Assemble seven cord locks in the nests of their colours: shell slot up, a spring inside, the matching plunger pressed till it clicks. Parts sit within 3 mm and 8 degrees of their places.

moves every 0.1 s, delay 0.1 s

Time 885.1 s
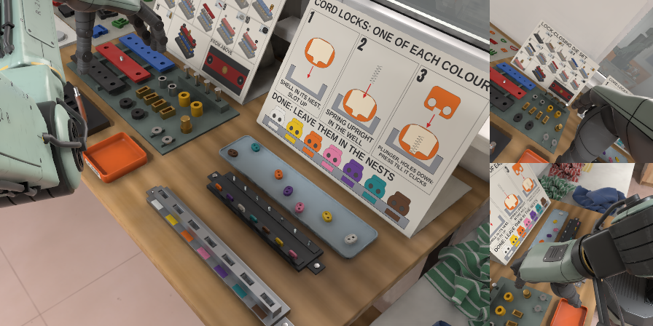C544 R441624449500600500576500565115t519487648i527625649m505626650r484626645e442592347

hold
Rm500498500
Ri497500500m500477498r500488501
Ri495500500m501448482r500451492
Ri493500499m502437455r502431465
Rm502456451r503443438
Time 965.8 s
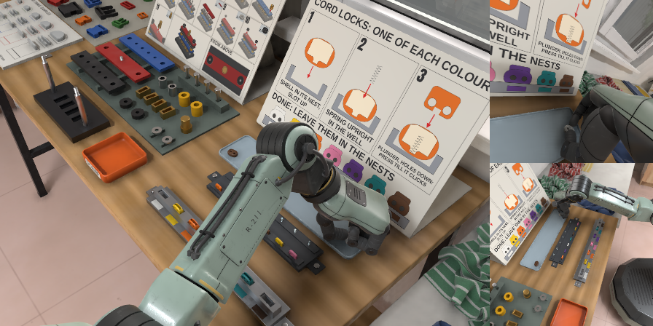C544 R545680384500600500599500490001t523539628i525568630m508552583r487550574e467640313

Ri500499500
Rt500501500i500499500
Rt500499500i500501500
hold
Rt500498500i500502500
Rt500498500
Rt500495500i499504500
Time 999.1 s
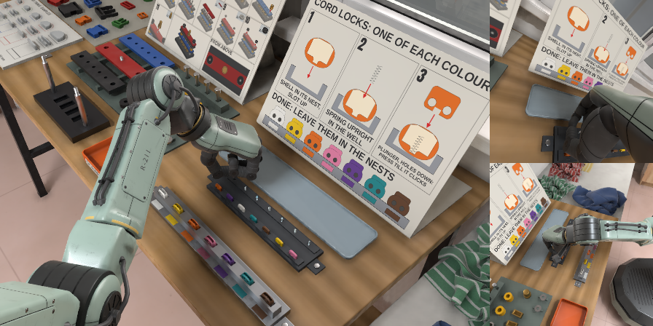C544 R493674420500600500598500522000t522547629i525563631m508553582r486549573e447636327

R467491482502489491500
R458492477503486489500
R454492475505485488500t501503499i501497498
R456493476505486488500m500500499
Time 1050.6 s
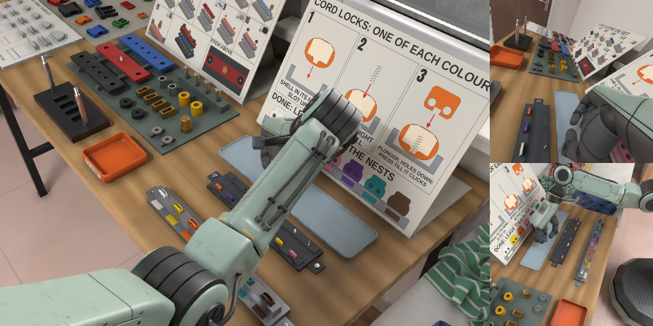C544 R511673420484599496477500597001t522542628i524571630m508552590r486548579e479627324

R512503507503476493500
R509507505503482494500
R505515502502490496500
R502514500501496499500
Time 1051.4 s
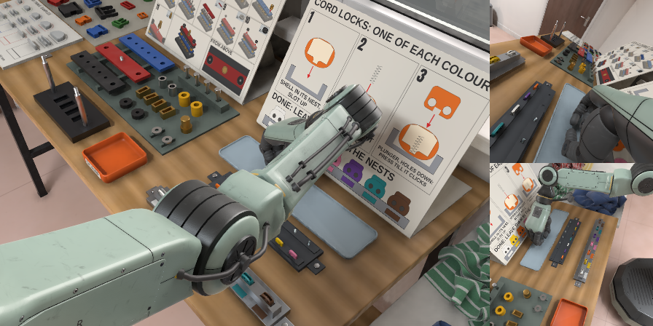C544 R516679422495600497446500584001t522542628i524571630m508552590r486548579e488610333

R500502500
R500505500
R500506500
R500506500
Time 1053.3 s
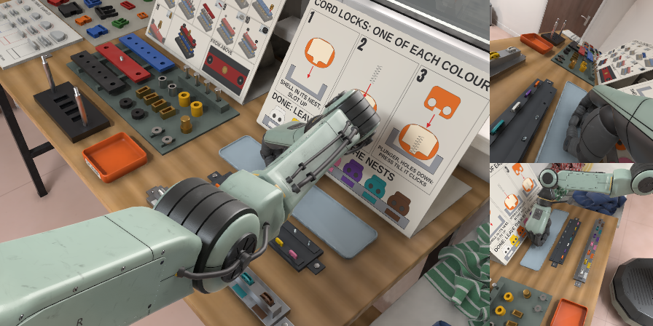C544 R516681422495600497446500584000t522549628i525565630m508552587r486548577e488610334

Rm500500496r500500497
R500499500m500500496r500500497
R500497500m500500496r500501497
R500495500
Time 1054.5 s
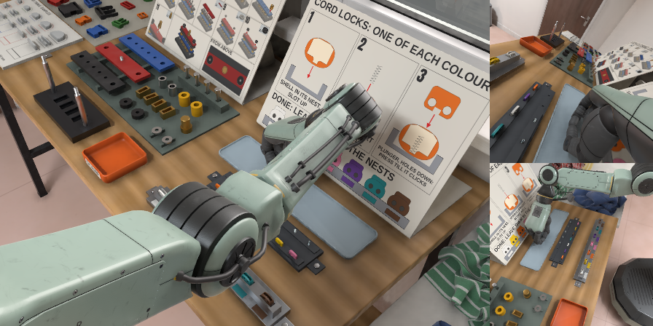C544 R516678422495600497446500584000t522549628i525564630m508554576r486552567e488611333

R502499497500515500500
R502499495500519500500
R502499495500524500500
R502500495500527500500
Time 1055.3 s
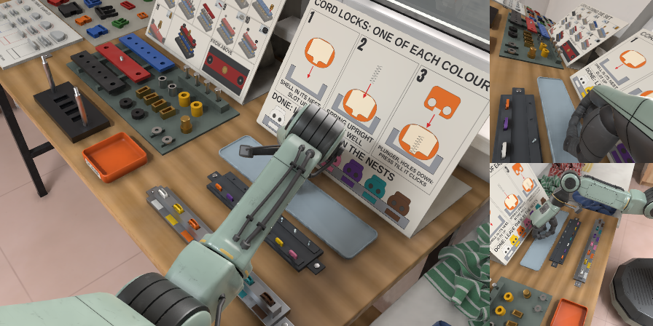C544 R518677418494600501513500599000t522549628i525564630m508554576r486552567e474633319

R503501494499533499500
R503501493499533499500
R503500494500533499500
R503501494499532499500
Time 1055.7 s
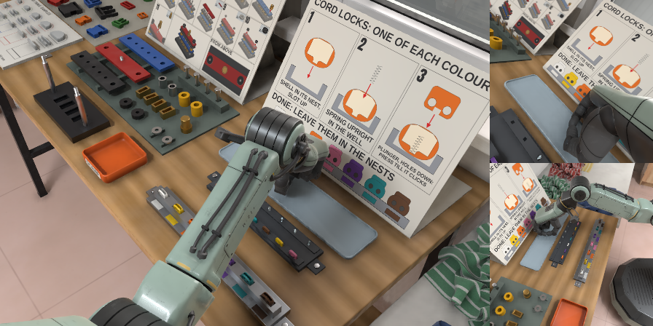C544 R520677415495600504560500580000t522549628i525564630m508554576r486552567e466640315

R502506496499524499500
R501512498499514499500
R500511499499506500500
hold
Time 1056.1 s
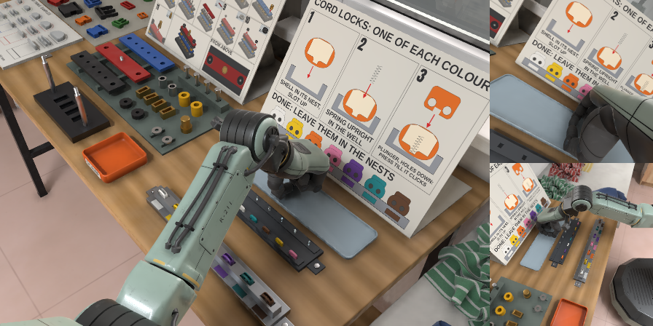C544 R521681414497600505581500558000t522549628i525564630m508554576r486552567e462641315

R500500500
hold
Rt500504498i501495497
Rt500502499i500498499
Rt500499500i500501500
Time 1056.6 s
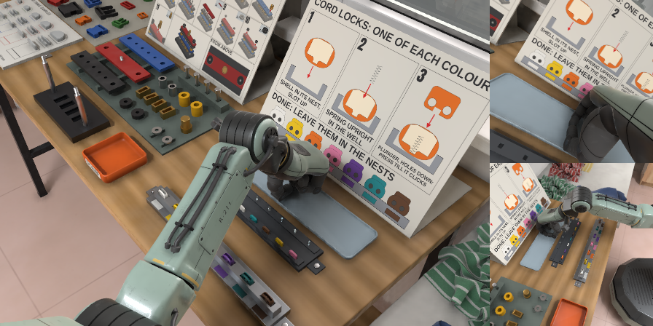C544 R521681414497600504581500558000t522549628i525564630m508554576r486552567e461641315

hold
Rt500499500i500501500
Rt500496500i499504500m500499504r500498504
Rt500495500i499505500m500500507r500497507
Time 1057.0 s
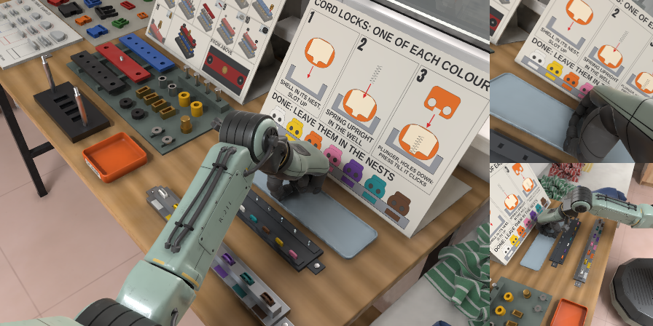C544 R521681414497600504581500558000t522548628i525566631m508554576r486552567e461641315

Rm500499505r500497508
Rm500497505r500499507
Rm500498505r500500504
Rm500501504
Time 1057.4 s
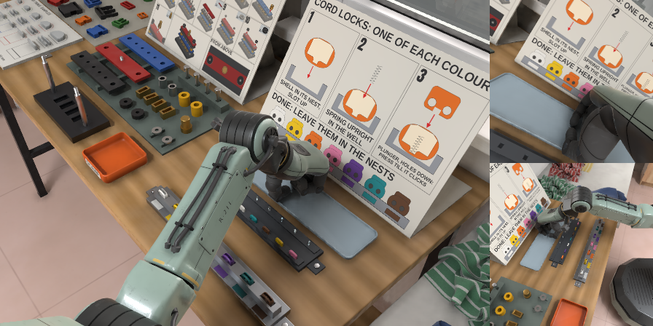C544 R521681414497600504581500558000t522543628i524570631m508552583r487548576e461641315

Rm500501502
Rm500501501
hold
hold
R502492499498502499500
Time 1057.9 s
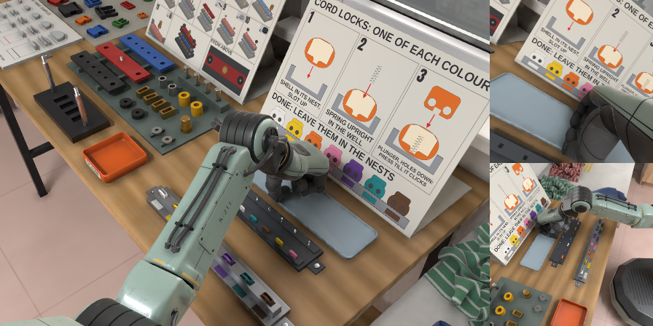C544 R521681414497600504581500558000t522542628i524571631m508552587r486549578e461641315

R505485496495504497500
R512484492489508493500m500500501r500500501
R519486488483513490500m500500502
R523487486479516489500r500500501
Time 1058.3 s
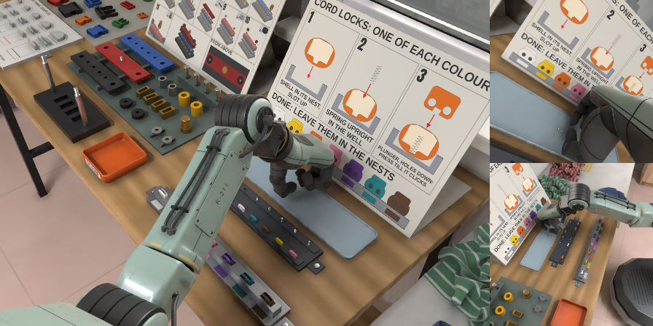C544 R525675411504600493587500550000t522542628i524571631m508552587r486549578e462638319

R523488485477516489500r500500501
R520489487479513492500m500501501
R517490490483511494500
R515492490485510495500
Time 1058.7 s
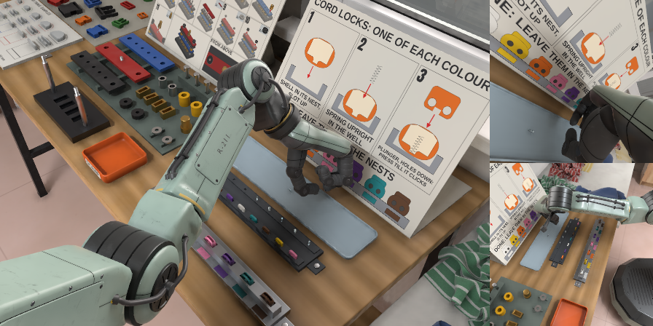C544 R533671404511593464595501532000t522543628i524571631m508552589r486549579e465626333

R513494491487508496500
R511496494489506497500
R507498496493504498500
hold
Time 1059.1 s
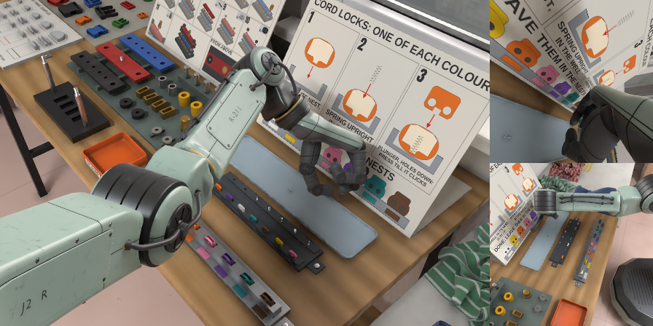C544 R540668399510582444598500518000t522543628i524571631m508553589r486549579e469612343

hold
hold
R497500502505498501500
R494501504509496502500
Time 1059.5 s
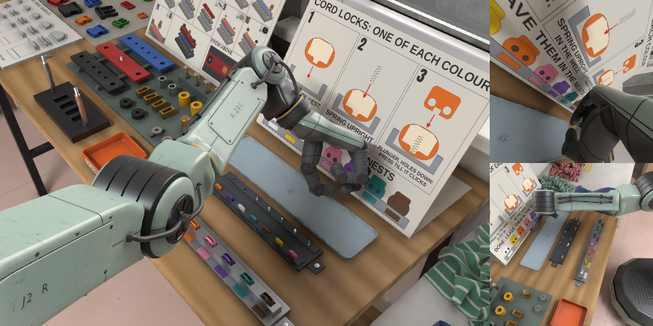C544 R540668399511582444598500518000t522543628i524571631m508553589r486549579e470610344

R493502503510495503500
R493501503512495503500
R491503504516494504500
R490505505518492505500
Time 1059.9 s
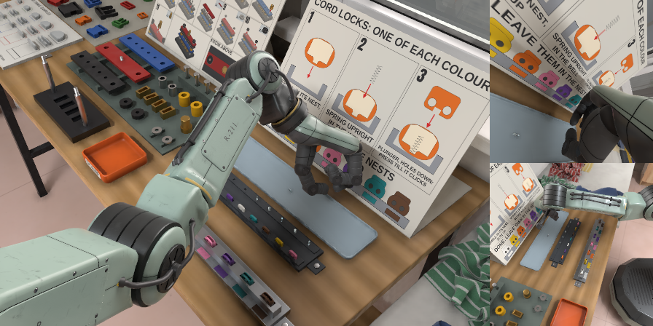C544 R537669402511591461597500526000t522543628i524571631m508553589r486549579e467622336

R489505506519491507500
R487506507523490509500
R485508509526489511500
R485510509527488513500
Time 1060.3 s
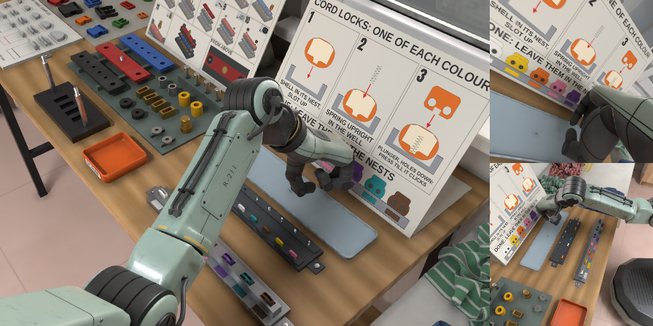C544 R531672406503600493592500540000t522543628i524571631m508553589r486549579e465635323

R486509509527488515500
R487509509525488515500
R488509509522489514500
R491511507517492512500
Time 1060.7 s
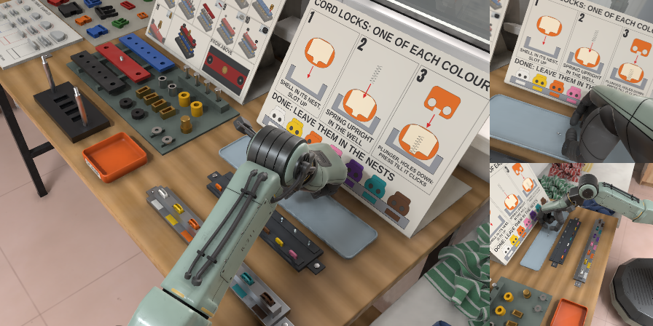C544 R523675412481594528583500556000t522543628i524571631m508553589r486549579e464644308

R495512504512495508500
R498508502506498504500
R500503501502500502500
hold
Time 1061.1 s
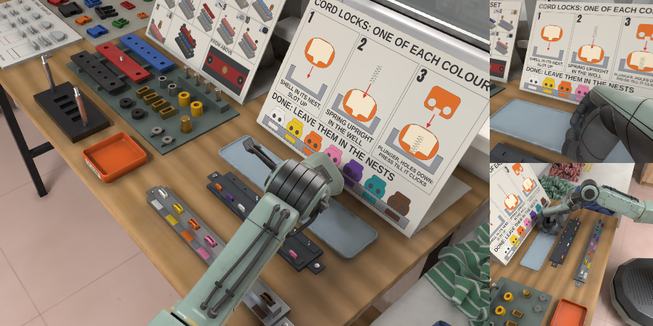C544 R521678414470587539579500561000t522543628i524571631m508553589r486549579e465646303

hold
R500503500
R499506500
R499507500
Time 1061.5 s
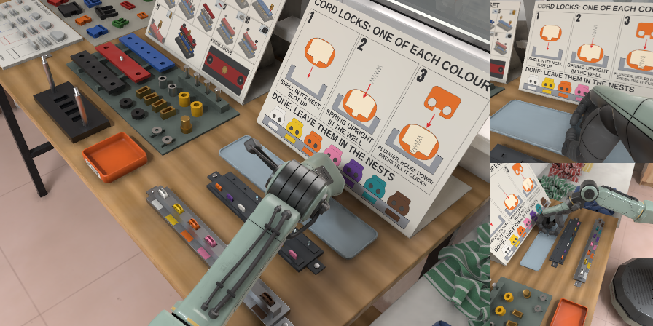C544 R521679414469587540579500561000t522543628i524571631m508553589r486549579e465646303

R500506500
R500504500
R500502499
hold
Rt499500501
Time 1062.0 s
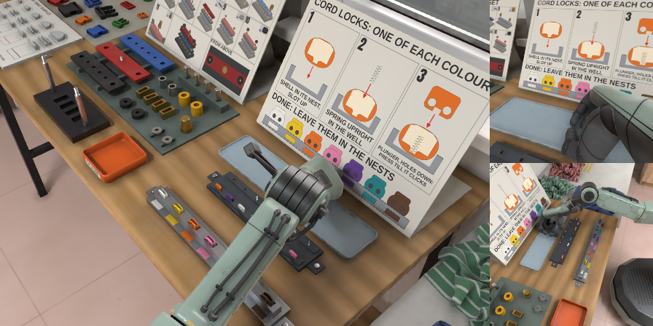C544 R521681414470587540579500561000t523543628i524571631m508553589r486549579e464646303

Rt499501501i500498500
Rt499504500i500495500
Rt499504500
Rt500504500i501495500
Rt500503500i501496500
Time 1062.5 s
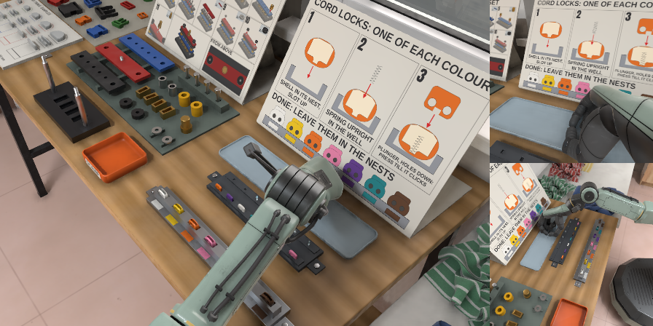C544 R521681414469587540579500561000t523546628i525566631m508553589r486549579e464646303

Rt499503500
Rt499499500i500499500
Rt499502499i500497498m500500499r500500499
Rt500505497i501494496m500499496r500500496
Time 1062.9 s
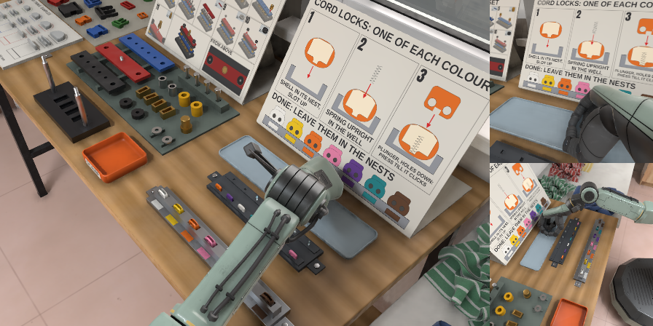C544 R521681414469587540579500561000t523547628i525564631m508553589r486549579e464646303

Rt500506497i501493496
Rm500500496r500500496
Rm500500496r500500497
R500500500m500500496r500500497
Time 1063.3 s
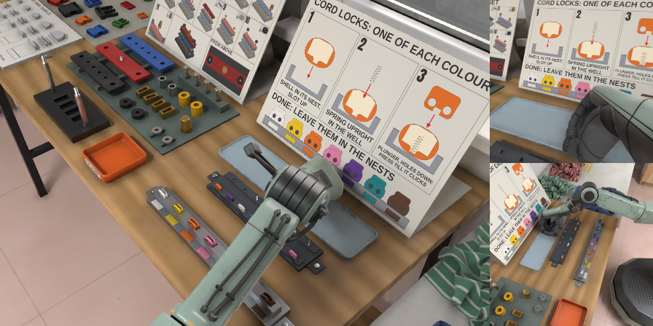C544 R521681414469587540579500561000t523547628i525563631m508552585r486549575e464646303

R500499500m500500496r500501497
R500496500i501495497m500500496r500501497
R500494500t500503498i501497498m500500496r500501497
R500493500t500503499m500501498r500501498
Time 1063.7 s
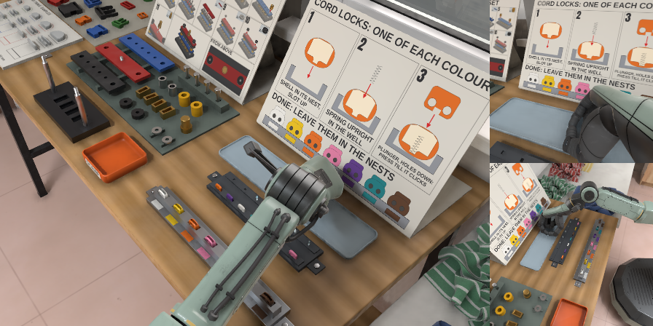C544 R521680414469587540579500561000t523547628i525563631m508552579r486550571e464646303

R500494500
R500496501i500497499m500501501r500500501
hold
R500500500
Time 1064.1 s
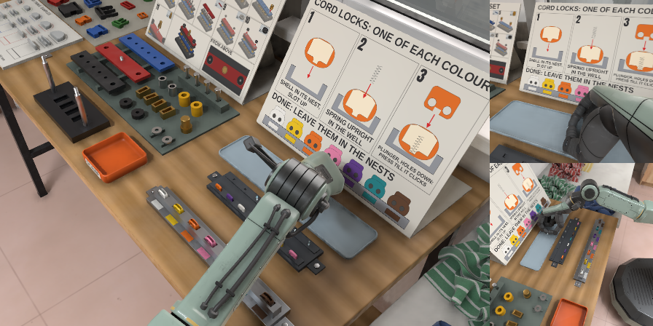C544 R521678414470587540579500561000t523547629i525563631m508553578r486550570e465646303

hold
R499500500499500499500
R495497501492499495500
R489495502485499489500
R484494503479499485500t500503498m500500501
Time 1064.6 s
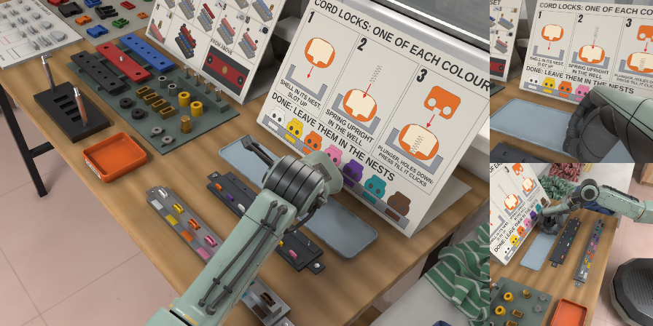C544 R520678414472589535579500562000t523547629i525563631m508554579r486550570e464646304

R482494503476499482500t500504498i501497498
R482494504474498481500i501496497m500500499r500501499
R481496504473498481500t501505497i501495497m500500498r500501498
R481496504474498480500m500500497r500501498
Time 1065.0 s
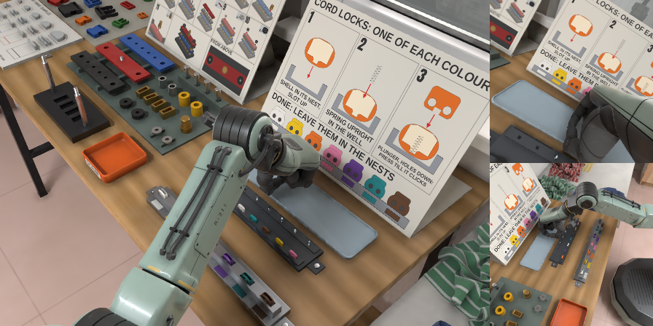C544 R514676414496600503578502563000t523548629i525563631m508554579r486550570e460641315

R481497503474498480500t501506497i501494497
R481497503474498480500r500501499
R481498503475498481500
R483499502477498483500i501494496
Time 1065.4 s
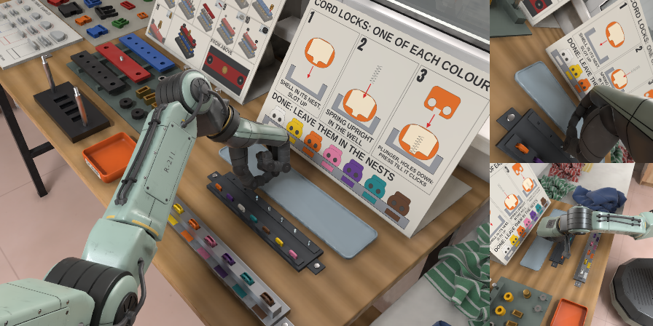C544 R508674413525591466577503563000t523548629i525563631m508554576r486552568e451634329

R485499502479498484500
R487500501482498486500
R490504501486498489500
R493507500491499493500
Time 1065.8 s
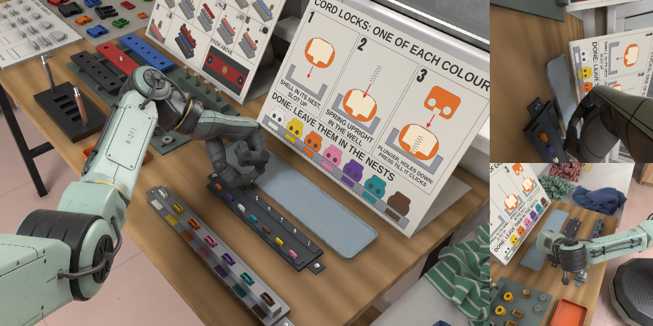C544 R502673413545567441577505564000t523547629i525563631m508553576r486552568e444625340

R496505500496499497500
hold
Rt501504497i501496497m500501499
Rt500503498i500498498m500501500
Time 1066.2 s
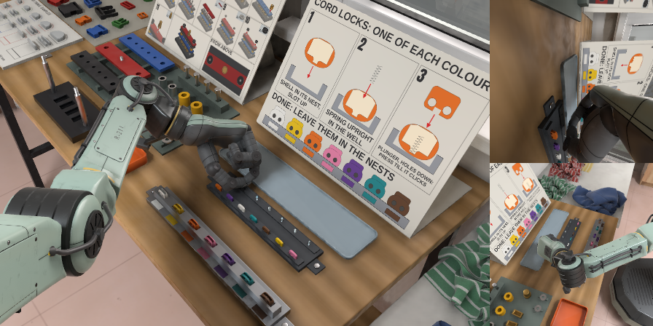C544 R500675413550559436576505565000t523547629i525563631m508553576r486552568e442621343

Rm500500502r500499501
R501502500i500498499m500499503r500499502
R501504500r500499502
R500504500
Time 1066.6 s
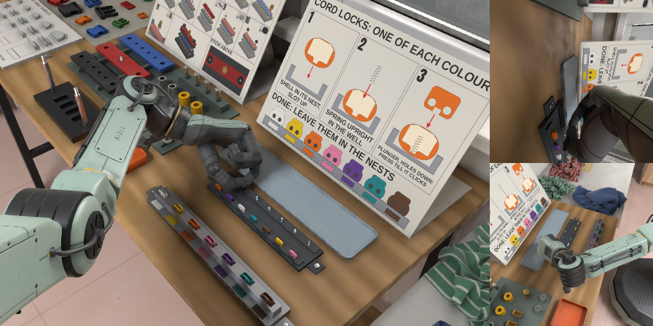C544 R500675413550559437576505565000t522547628i525563630m508554578r486551569e442621343

R499503501
R499502501
R500501500
R500501500
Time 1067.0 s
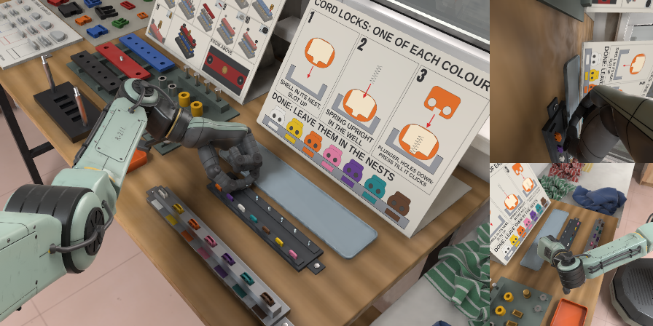C544 R500676413550559437576505565000t522548628i525563631m508553578r486551570e442620344

R500501500
hold
hold
Rt500502499i500499499m500500501r500500501
Rt500501500i500499500m500500501r500500501
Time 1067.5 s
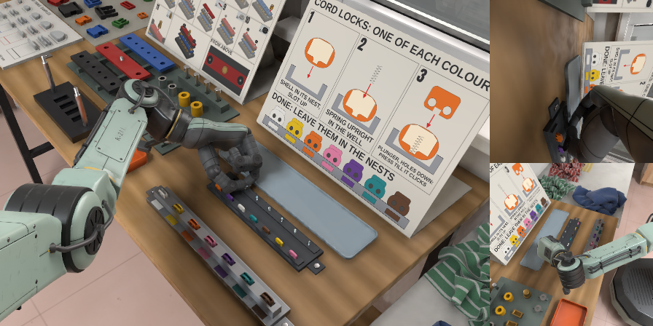C544 R500677413550559437576505565000t522548628i525563631m508553578r486551570e442620344

Rt500499500i500501500m500500499r500500499
Rm500500499r500500499
Rt500498500i500502500
Rt500497500i499503500m500500501r500500501
